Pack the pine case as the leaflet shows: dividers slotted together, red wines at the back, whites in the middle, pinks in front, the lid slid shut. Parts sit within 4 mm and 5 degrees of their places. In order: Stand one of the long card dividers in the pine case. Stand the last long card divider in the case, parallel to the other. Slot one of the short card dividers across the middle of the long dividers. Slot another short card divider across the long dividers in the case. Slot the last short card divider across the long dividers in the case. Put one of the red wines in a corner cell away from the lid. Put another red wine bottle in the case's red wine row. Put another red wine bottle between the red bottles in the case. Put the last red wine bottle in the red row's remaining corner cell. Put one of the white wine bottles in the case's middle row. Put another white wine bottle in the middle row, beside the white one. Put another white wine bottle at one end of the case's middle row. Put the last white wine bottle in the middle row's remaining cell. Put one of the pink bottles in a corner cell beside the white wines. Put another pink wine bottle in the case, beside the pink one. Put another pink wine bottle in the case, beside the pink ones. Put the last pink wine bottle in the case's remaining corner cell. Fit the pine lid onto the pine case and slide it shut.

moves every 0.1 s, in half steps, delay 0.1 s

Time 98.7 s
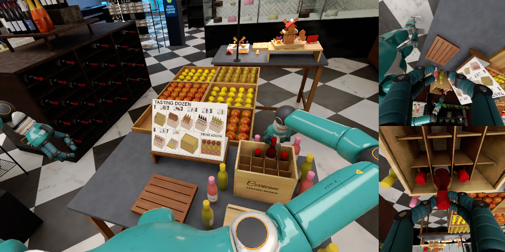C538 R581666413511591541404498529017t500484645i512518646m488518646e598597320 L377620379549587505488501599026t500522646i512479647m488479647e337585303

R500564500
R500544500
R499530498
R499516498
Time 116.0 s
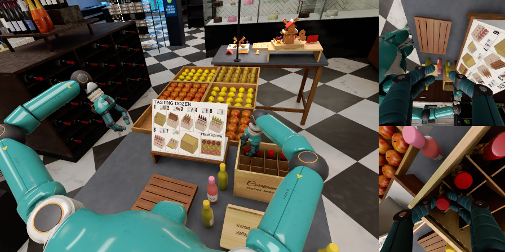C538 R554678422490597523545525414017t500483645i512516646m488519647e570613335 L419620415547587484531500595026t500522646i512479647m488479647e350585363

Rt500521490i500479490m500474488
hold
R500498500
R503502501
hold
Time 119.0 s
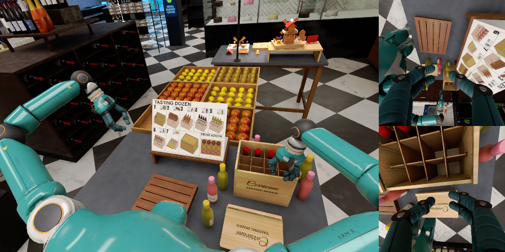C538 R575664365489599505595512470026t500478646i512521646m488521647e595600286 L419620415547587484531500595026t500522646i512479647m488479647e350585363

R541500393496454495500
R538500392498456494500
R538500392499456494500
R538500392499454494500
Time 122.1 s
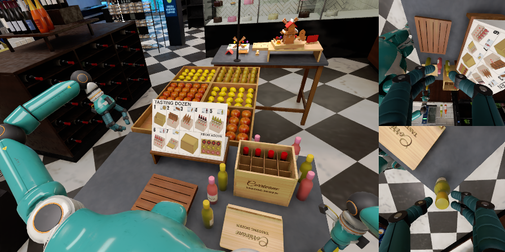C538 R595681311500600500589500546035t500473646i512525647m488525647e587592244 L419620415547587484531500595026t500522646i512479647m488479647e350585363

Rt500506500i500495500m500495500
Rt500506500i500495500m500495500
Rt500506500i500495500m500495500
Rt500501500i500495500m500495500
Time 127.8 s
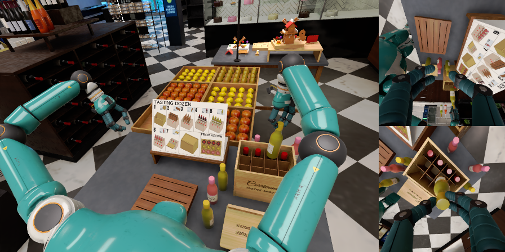C538 R576624400502600501589498546016t500483645i512514646m488518647e570591330 L419620415547587484531500595026t500522646i512479647m488479647e350585363

R500498500
hold
R500502500e501496497
R497526499497500499500e507504495
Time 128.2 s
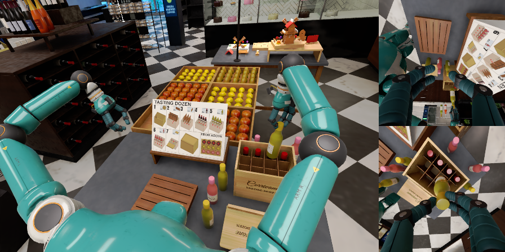C538 R577625401502600501589498546016t500483645i512514646m488518647e570590330 L419620415547587484531500595026t500522646i512479647m488479647e350585363

R497552497496500495500
R498582496
R499598498t500526487m500475488
R500606500
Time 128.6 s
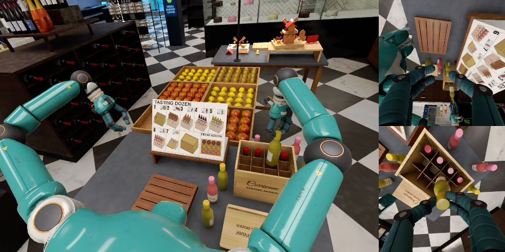C538 R576639400504600498589497546016t500483645i512514646m488518647e573595328 L419620415547587484531500595026t500522646i512479647m488479647e350585363

R500604500
R499606498e515544494
R499600498500500500500e509540496
R499586498e506538499
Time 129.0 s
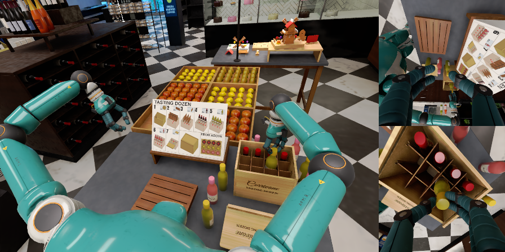C538 R576662400504600498589497546016t500483645i512514646m488517647e578606326 L419620415547587484531500595026t500522646i512479647m488479647e350585363

R500570500e504534500
R498550501e503524501
R500532500e500514500
R499514498
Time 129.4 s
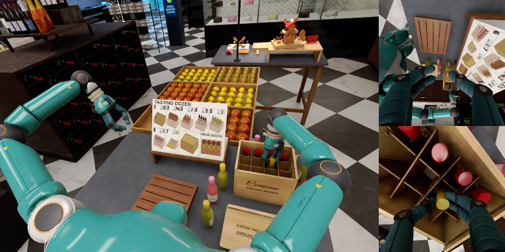C538 R576678400504600498589498546016t500483645i512514646m488517647e578614327 L419620415547587484531500595026t500522646i512479647m488479647e350585363

hold
hold
hold
R501502502
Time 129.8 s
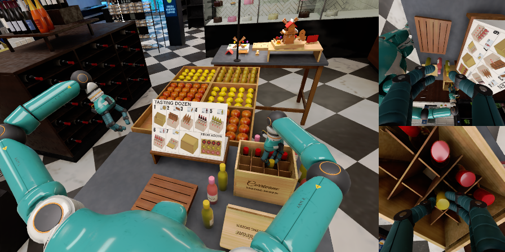C538 R576678400504600498589497546016t500483645i512514646m488517647e579614326 L419620415547587484531500595026t500522646i512479647m488479647e350585363

R503504501
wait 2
R500504500t500520492i500485494m500481492
Rt500507498i500495498m500493498
Rt500499500i500501500m500501500
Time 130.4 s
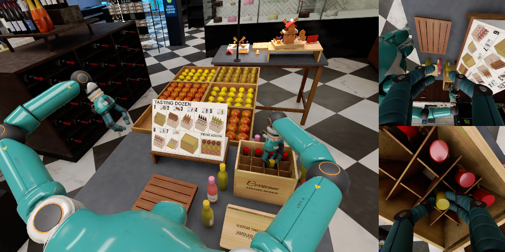C538 R576679400504600499589497546016t500483645i512514646m488518647e578615327 L419620415547587484531500595026t500522646i512479647m488479647e350585363

Rt500498500i500502500m500502500
Rt500497500i500503500m500503500
Rt500497500i500503500m500503500
hold
Rt500499500m500501500
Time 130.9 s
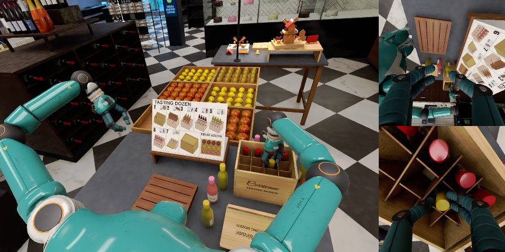C538 R576679400504600498589497546024t500478646i512518646m488521647e578615327 L419620415547587484531500595026t500522646i512479647m488479647e350585363

R500492500i500502500
R500468500i500502500m500499499
R496442500i500502500
R483432492
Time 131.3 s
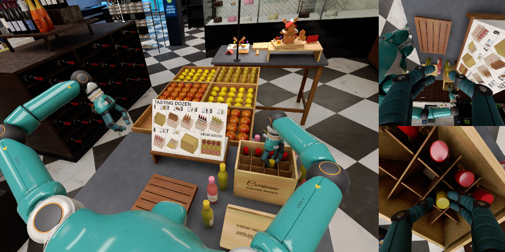C538 R576674400504600499589497546026t500478646i512520646m488521647e579612326 L419620415547587484531500595026t500522646i512479647m488479647e350585363

R463436481
R435460465
R409486450501500502500e519480472
R396500440
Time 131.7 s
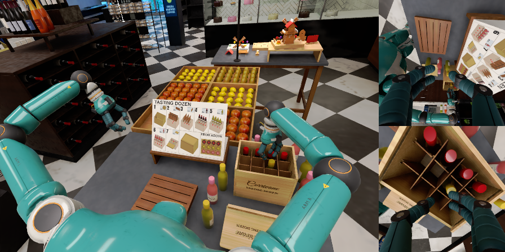C538 R565664394504600499589497546026t500478646i512521646m488521646e582606321 L419620415547587484531500595026t500522646i512479647m488479647e350585363

R392500438499500503500
R391500440
R391500440499500503500
R391500440
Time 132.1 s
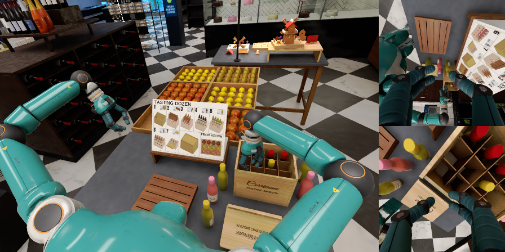C538 R542664381503600499589498546026t500478646i512521646m488521646e583605320 L419620415547587484531500595026t500522646i512479647m488479647e350585363

R391502440502500504500e486490517
R391502440
R391502440499500503500
R392502442
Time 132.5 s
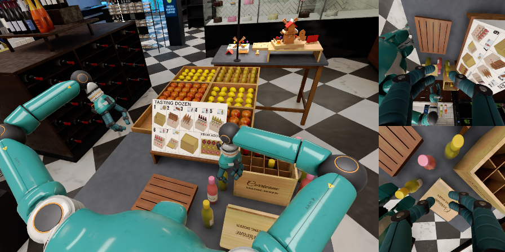C538 R521664369502600500589498546026t500478646i512521646m488521646e580603323 L419620415547587484531500595026t500522646i512479647m488479647e350585363

R399508443499500503500
R425522458
R456536473
R479526487
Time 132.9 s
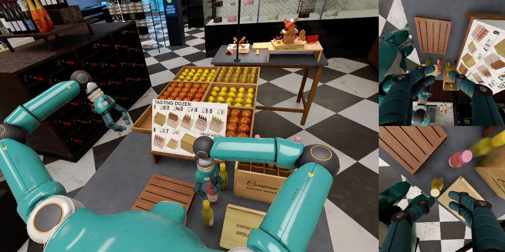C538 R500668356501600500589499546026t500478646i512521646m488521646e570605334 L419620415547587484531500595026t500522646i512479647m488479647e350585363

hold
R500500500501500502500
hold
R500504500t500496499i500504500m500504500
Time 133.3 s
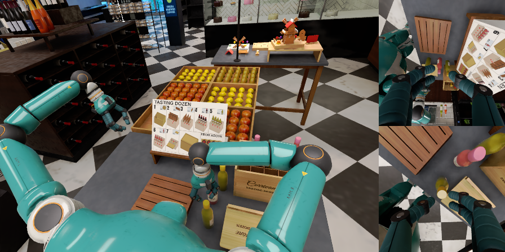C538 R498670355500600500589500546026t500478646i512521646m488521646e570606335 L419620415547587484531500595026t500522646i512479647m488479647e350585363

R500522500i500505500
R502542499t500496500m500504500
R501552497
R501548497
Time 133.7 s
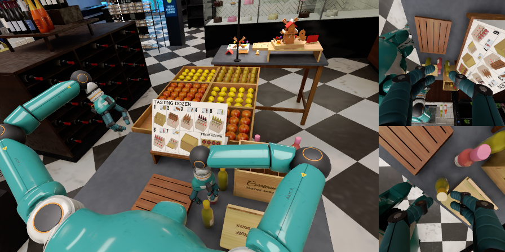C538 R498676355500600500589500546034t500474645i512525646m488525646e570611335 L419620415547587484531500595026t500522646i512479647m488479647e350585363

R501530497
hold
hold
hold
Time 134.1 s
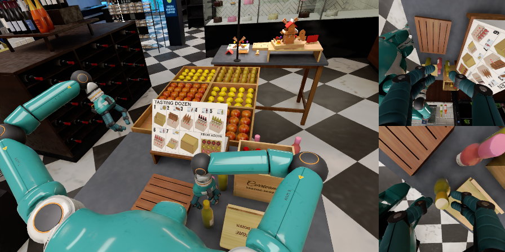C538 R498681355500600500589500546035t500473646i512525646m488525646e570613335 L419620415547587484531500595026t500522646i512479647m488479647e350585363

Rt500505500i500496500m500496500
Ri500495500
Rt500505500m500496500
Rt500505500i500495500m500496500
Rt500505500i500495500m500496500
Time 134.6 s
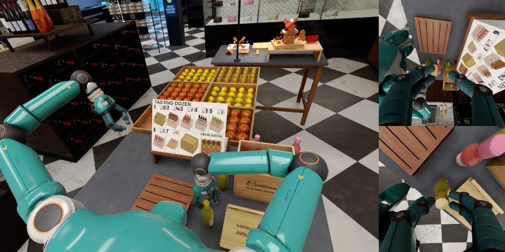C538 R498681355500600500589500546025t500479646i512521646m488521646e570613335 L419620415547587484531500595026t500522646i512479647m488479647e350585363

Rt500501500i500495500m500496500
Rt500499500i500495500m500496500
Rt500506498i500497499m500498499
Rt500518493i500491496m500491497
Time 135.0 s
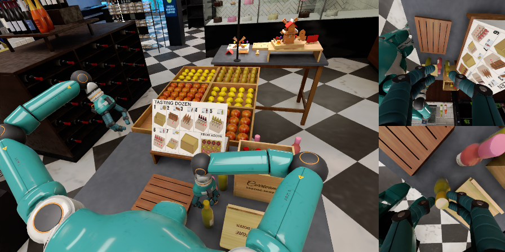C538 R498681355500600500589500546021t500479646i512517647m488518646e570613335 L419620415547587484531500595026t500522646i512479647m488479647e350585363

Rt500527488i500484493m500484494
R500498500t500528486i500480491m500481492
R500486500i500479491m500480492
R500470500
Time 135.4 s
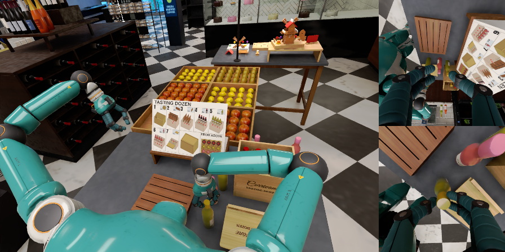C538 R498681355500600500589500546017t500484645i512517646m488518646e570613335 L419620415547587484531500595026t500522646i512479647m488479647e350585363

R500454500t500525487m500479491e498464496
R498446501
R498462501
R500486500
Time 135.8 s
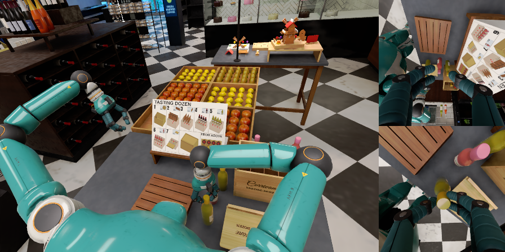C538 R498672355500600500589500546017t500484645i512517646m488518646e570607334 L419620415547587484531500595026t500522646i512479647m488479647e350585363

hold
hold
R509470507
R520440515
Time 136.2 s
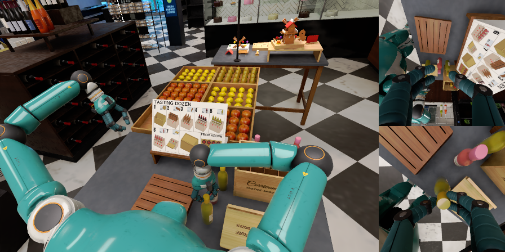C538 R499671355500600499589500546017t500484645i512517646m488518646e570606334 L419620415547587484531500595026t500522646i512479647m488479647e350585363

R529414522
R535400526
R539392531
R542392532
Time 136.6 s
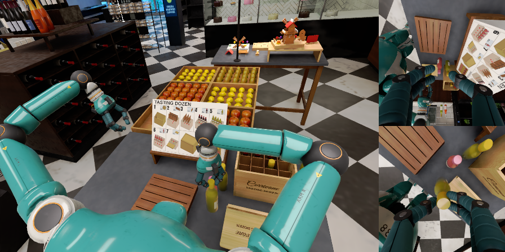C538 R506648361500600500589500546017t500484645i512517646m488518646e573595328 L419620415547587484531500595026t500522646i512479647m488479647e350585363

R551396537
R558406544499500498500
R571422554
R581440561e498472486
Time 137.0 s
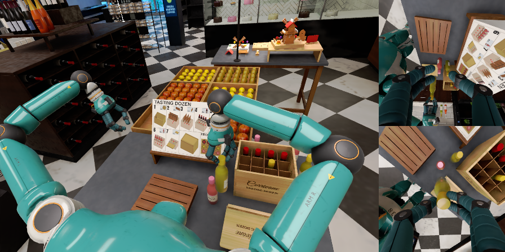C538 R517630369500600500589500546017t500484645i512517646m488518646e574589324 L419620415547587484531500595026t500522646i512479647m488479647e350585363

R589458566e497472488
R593472569e495488498
R594490572e492506512
R594498572e486508519
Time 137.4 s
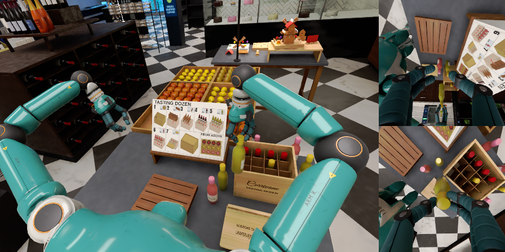C538 R539621386500600500589500546017t500484645i512517646m488518646e573585323 L419620415547587484531500595026t500522646i512479647m488479647e350585363

R590504568501500497500e482510525
R582502563e476506530
R566502552
R550500540
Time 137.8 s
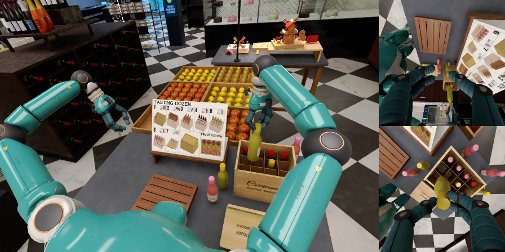C538 R557622400500600499589500546017t500484645i512517646m488518646e568587330 L419620415547587484531500595026t500522646i512479647m488479647e350586363

R533498525
R517500514
R508498508501500497500
R504498505
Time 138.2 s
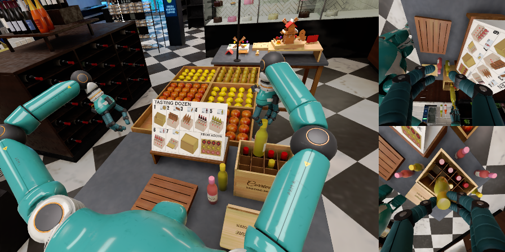C538 R562622404501600500589499546017t500484645i512517646m488518646e565588333 L419620415547587484531500595026t500522646i512479647m488479647e350586363

R502502504
R501506502
R500506500
R499506498
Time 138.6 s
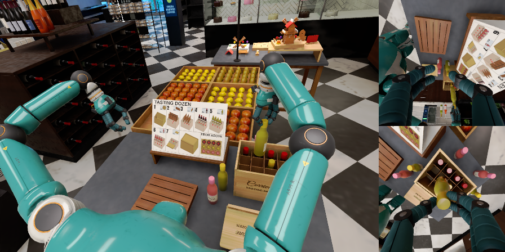C538 R563623404502600500589499546017t500484645i512517646m488518646e565588333 L419620415547587484531500595026t500522646i512479647m488479647e350586363

R499504498
R499502498
R500500500
hold
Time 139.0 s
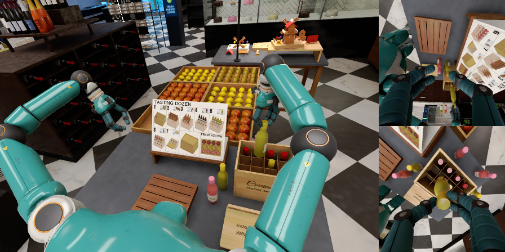C538 R563624404502600500589498546017t500484645i512517646m488518646e566589333 L419620415547587484531500595026t500522646i512479647m488479647e350586363

hold
hold
R496528500502500499500
R494560501503500497500
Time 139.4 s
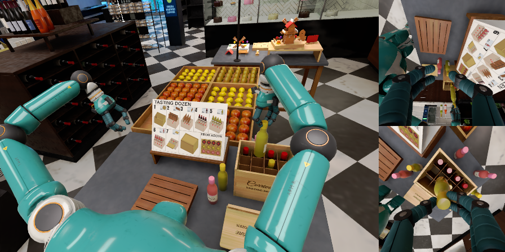C538 R562627404502600501589498546017t500484645i512517646m488518646e567590332 L419620415547587484531500595026t500522646i512479647m488479647e350585363

R497586499
R500598500t500524488i500478490e528542488
R500606500e522544490
R499606498e519546494
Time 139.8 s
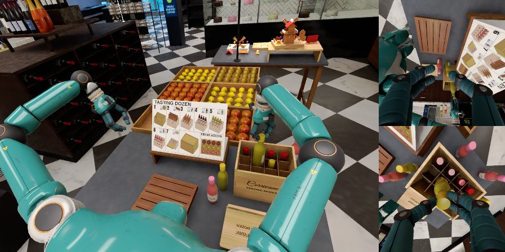C538 R562645404503600501589497546017t500484645i512517646m488518646e572597331 L419620415547587484531500595026t500522646i512479647m488479647e350586363

R499604498e515548495
R500600500e511548500
R500584500e506540499
R500570500e504532500
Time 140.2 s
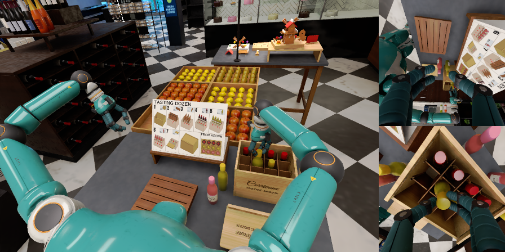C538 R562670404503600501589497546017t500484645i512517646m488518646e575610330 L419620415547587484531500595026t500522646i512479647m488479647e350585363

R500548500502500499500e502522499
R499534498e500516500
R500512500
R499506498
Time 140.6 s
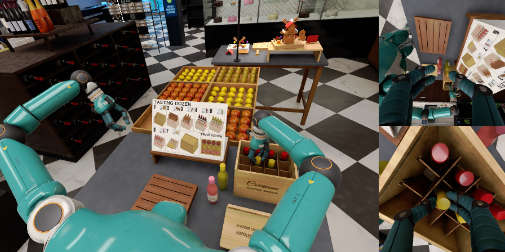C538 R562678404503600502589496546017t500484645i512517646m488518646e575613330 L419620415547587484531500595026t500522646i512479647m488479647e350585363

hold
hold
hold
R500496500
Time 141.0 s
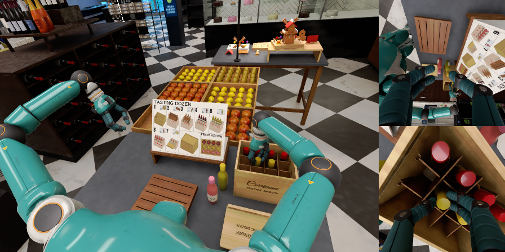C538 R562679404503600502589496546017t500484645i512517646m488518646e575614330 L419620415547587484531500595026t500522646i512479647m488479647e350585363

R500496500
R500494500
hold
hold
hold
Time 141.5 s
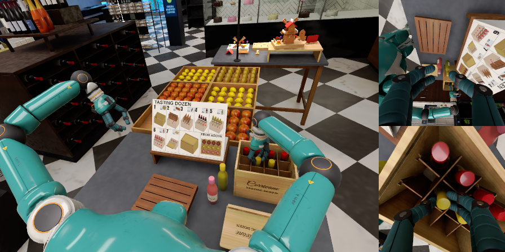C538 R562678404503600502589496546017t500484645i512517646m488518646e575613330 L419620415547587484531500595026t500522646i512479647m488479647e350585363

R499502498
R499504498
hold
R500500500
